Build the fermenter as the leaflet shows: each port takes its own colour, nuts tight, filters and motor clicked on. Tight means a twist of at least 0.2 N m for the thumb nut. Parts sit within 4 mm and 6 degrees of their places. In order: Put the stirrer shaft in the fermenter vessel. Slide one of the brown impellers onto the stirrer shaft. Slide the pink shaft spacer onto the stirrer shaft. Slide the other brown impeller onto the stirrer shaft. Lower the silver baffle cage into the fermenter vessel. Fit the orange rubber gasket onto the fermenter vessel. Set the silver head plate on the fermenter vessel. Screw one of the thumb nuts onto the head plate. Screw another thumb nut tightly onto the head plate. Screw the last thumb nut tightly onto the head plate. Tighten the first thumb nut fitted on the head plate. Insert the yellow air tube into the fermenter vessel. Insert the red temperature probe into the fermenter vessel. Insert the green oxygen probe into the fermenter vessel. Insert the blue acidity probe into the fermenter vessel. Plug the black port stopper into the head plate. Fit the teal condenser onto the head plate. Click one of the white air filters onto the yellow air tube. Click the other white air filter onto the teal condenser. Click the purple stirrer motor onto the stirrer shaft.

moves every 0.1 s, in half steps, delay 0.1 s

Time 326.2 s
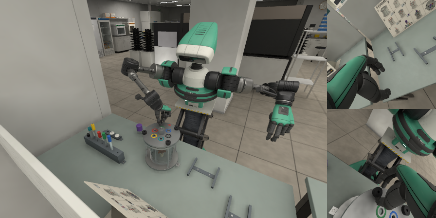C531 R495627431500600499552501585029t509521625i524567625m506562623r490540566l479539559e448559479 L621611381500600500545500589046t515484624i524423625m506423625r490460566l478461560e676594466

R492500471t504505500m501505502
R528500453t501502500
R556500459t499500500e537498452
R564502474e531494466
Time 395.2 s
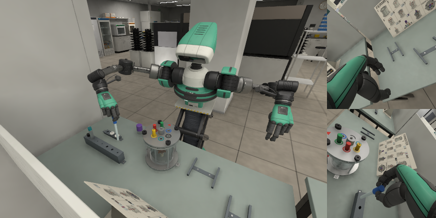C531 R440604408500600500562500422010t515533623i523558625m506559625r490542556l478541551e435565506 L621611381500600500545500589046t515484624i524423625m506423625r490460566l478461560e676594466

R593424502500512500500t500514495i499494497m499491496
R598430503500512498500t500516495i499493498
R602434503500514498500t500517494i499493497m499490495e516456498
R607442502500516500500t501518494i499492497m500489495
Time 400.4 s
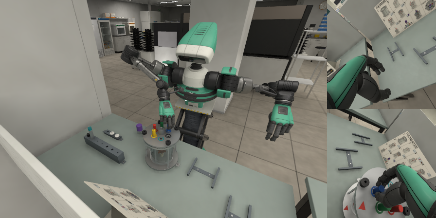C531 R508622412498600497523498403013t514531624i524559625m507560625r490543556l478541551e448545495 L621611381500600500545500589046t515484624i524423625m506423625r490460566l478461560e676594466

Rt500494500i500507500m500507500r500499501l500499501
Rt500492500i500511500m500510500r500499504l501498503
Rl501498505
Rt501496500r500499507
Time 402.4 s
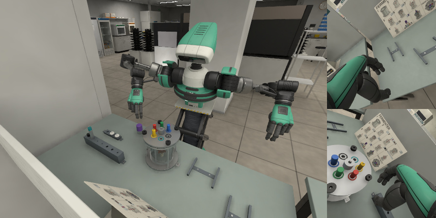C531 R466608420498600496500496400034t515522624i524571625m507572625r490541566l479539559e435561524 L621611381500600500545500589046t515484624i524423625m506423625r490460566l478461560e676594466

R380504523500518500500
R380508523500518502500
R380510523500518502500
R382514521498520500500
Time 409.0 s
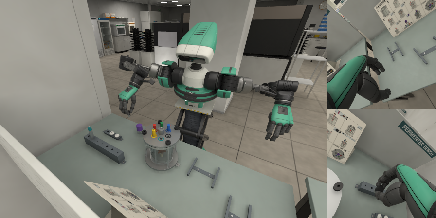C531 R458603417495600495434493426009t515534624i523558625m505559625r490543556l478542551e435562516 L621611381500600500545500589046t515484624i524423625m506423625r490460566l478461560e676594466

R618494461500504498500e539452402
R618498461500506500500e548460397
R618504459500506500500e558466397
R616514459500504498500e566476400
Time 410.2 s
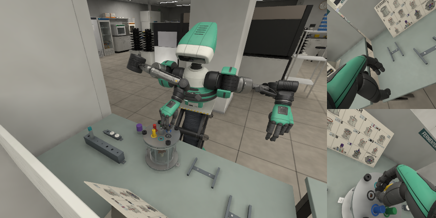C531 R508616399495600496427494432009t515534624i523558625m505559625r490543556l478542551e461552469 L621611381500600500545500589046t515484624i524423625m506423625r490460566l478461560e676594466

hold
R500500500t499519493i499492497
hold
hold
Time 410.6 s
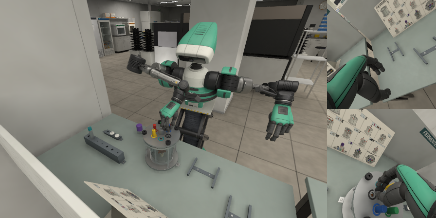C531 R508617399495600496427494432009t514534624i524557625m505559625r490543556l478542551e461553469 L621611381500600500545500589046t515484624i524423625m506423625r490460566l478461560e676594466

R497512504
R495524507
R495528507502500498500e498504500
R499524504t501519493i498494498m500487494e498506498
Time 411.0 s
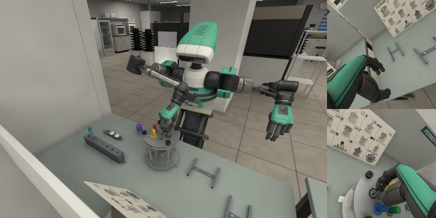C531 R507620400496600496427494432009t513534624i524557625m505559625r490543556l478542551e460554469 L621611381500600500545500589046t515484624i524423625m506423625r490460566l478461560e676594466

R502520500e501506496
R500518500
R500518500
R500518500
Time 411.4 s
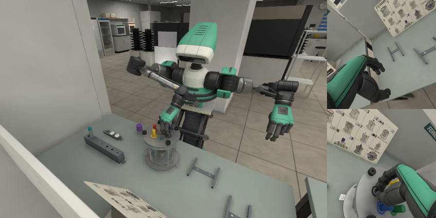C531 R507625400496600497427495432009t513534624i523557625m506559625r490543556l478542551e460555468 L621611381500600500545500589046t515484624i524423625m506423625r490460566l478461560e676594466

hold
R498504500
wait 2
Rt501510497i499497499m500493497
Rt500499500i500499500m500499500
Ri500501500m500501500
Rt500499500i500502500m500502500
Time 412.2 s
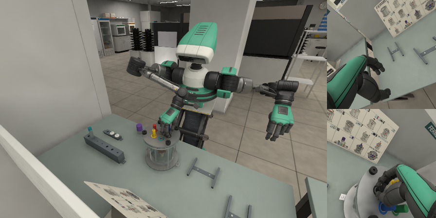C531 R507626400496600496427495432010t513533624i523557625m506560625r490543556l478542551e460556467 L621611381500600500545500589046t515484624i524423625m506423625r490460566l478461560e676594466

Rt500499500i500503500m500502500
Rt500498500i500503500m500503500
Rt501491500i500510500m500508500r500499504l501498502
Rt501488500i500511500m500509500l500499503
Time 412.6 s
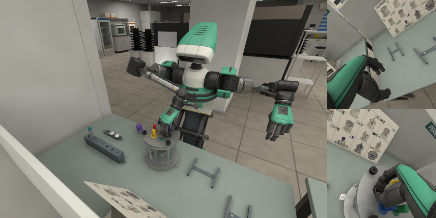C531 R507627400496600497427495432015t513531624i524560625m506562625r490543556l478542551e460556467 L621611381500600500545500589046t515484624i524423625m506423625r490460566l478461560e676594466

Rt502487500r500498507l501498506
Rt502490500l500499504
Rt501493500r500501503
Rr500500502l500500502
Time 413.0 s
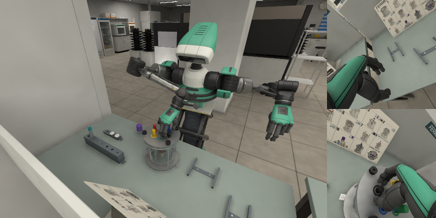C531 R507627400496600497427495432036t515520624i524571625m506571625r490541562l478540556e460556467 L621611381500600500545500589046t515484624i524423625m506423625r490460566l478461560e676594466

R500488502r500500502
R500464502t500499501r500499503
R494444499t500504501r500500501l501500501
R482436498t500506500r500499501
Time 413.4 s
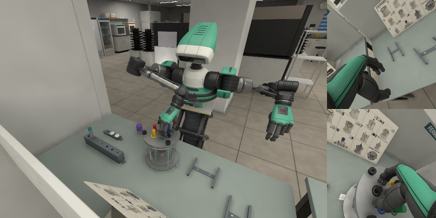C531 R507624400496600497427495432040t515516624i524571625m506571625r490541565l478540558e460555468 L621611381500600500545500589046t515484624i524423625m506423625r490460566l478461560e676594466

R459438503502500498500t500505500e479474538
R430442511l500499501
R407452520
R389464528502500498500
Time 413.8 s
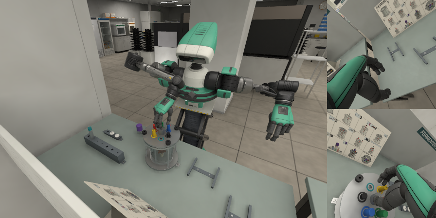C531 R499611401497600497427496432035t515521624i524571625m506571625r490540566l479539559e455550476 L621611381500600500545500589046t515484624i524423625m506423625r490460566l478461560e676594466

R381474533e440516589
R380484535e448518592
R380492535e454528589
R380498535e460534588
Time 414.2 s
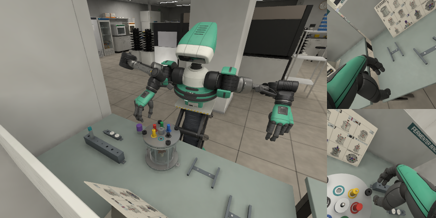C531 R475605407498600498427497432035t515522624i524571625m506571625r490540566l478539559e442554495 L621611381500600500545500589046t515484624i524423625m506423625r490460566l478461560e676594466

R378506534502500498500e469536581
R378510534e476538576
R381516533e483536568
R383520533
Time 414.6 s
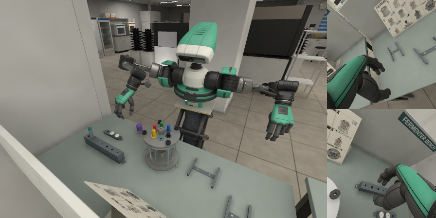C531 R449606414499600499427499431035t515522624i524571625m506571625r490540566l478539559e435561512 L621611381500600500545500589046t515484624i524423625m506423625r490460566l478461560e676594466

R381524533
R381528531
R383534531
R385536529502502500500
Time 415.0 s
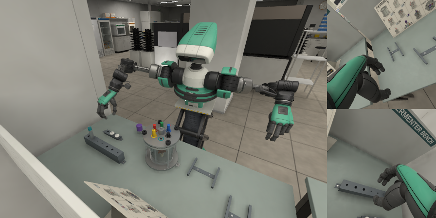C531 R424611421499600499427499431035t515522624i524571625m506571625r490540566l478539559e433570524 L621611381500600500545500589046t515484624i524423625m506423625r490460566l478461560e676594466

R387540530e500516516
R392544526500500500500e500510512
R404544524
R423542518
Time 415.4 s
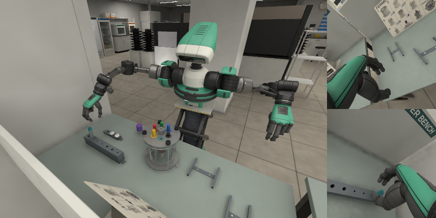C531 R400620427500600500427500431035t515522624i524571625m506571625r490540566l478539559e433574528 L621611381500600500545500589046t515484624i524423625m506423625r490460566l478461560e676594466

R448536511
R473532505
R492522501
R500510500
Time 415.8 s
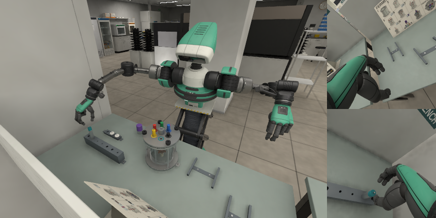C531 R387628430500600500427500431035t515522624i524571625m506571625r490540566l478539559e433576528 L621611381500600500545500589046t515484624i524423625m506423625r490460566l478461560e676594466

R502502500500500500500
R500500500
hold
hold
R502512502
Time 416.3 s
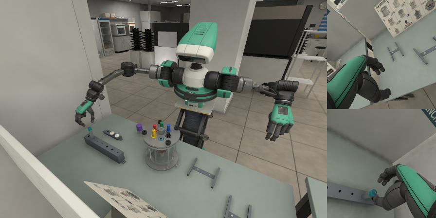C531 R387629430500600500427500431035t515522624i524571625m506571625r490540566l478539559e433576527 L621611381500600500545500589046t515484624i524423625m506423625r490460566l478461560e676594466

R501528506
R499538506
R499540504
R500538502
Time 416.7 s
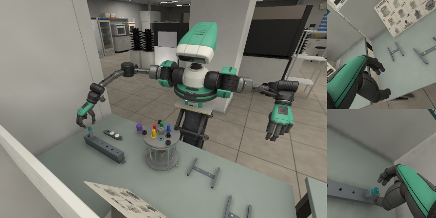C531 R387634431500600500427500431035t515522624i524571625m506571625r490540566l478539559e433577528 L621611381500600500545500589046t515484624i524423625m506423625r490460566l478461560e676594466

R500532502
R500516500
hold
hold
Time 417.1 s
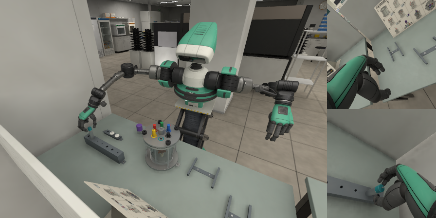C531 R387641431500600500427500431035t515522624i524571625m506571625r490540566l478539559e432579528 L621611381500600500545500589046t515484624i524423625m506423625r490460566l478461560e676594466

hold
Rt500505500i500495500m500494500
Rt500511500i500490500m500489500
Rt499512500i500489500m500488500
Rt499511500i500490500m500494500
